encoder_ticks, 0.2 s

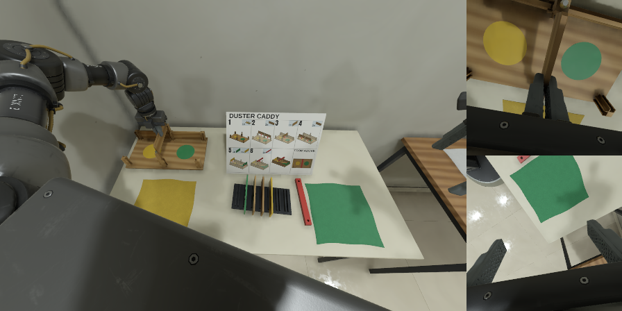R joints 140 43 -131 116 -72 29 -115, 461 -345 440, 0 0 -100, 100 -1 0, 110. L joints 94 56 -125 76 -59 9 -49, 515 537 154, 1 0 -100, 32 -95 0, 5. Torso joints 919. Head 20 55. Camera 118 25 755, 54 20 -82, 34 -94 0
3636,2535,555,3362,1232,2382,737,110,3112,2680,626,2918,1380,2148,1495,5,919,2276,2672

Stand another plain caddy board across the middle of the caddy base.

3636,2535,555,3362,1232,2382,737,110,3083,2666,627,2893,1399,2154,1491,0,919,2276,2672
